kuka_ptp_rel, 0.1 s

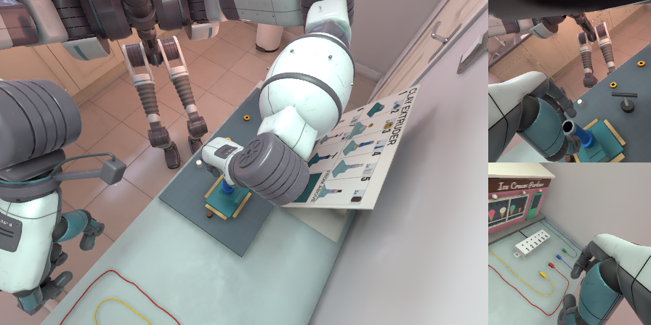R joints 159 38 -106 93 -102 96 -87, 834 -215 258, 0 0 -100, 73 -69 0, 18, tips 24 32 134, 26 85 135, 8 54 93. L joints 151 27 -111 77 147 -98 -106, 731 80 167, 1 2 -100, 89 46 2, 32, tips 21 -32 153, 34 -85 154, 9 -83 154. Torso joints 275. Camera 959 1 689, -42 22 -88, 36 93 6

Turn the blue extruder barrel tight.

R: GRIP(17.8)
L: PTP_REL {A1 0.26, A2 2.91, A3 0.58, A4 3.27, A5 -1.52, A6 6.88, A7 10.60}
L: GRIP(30.6)
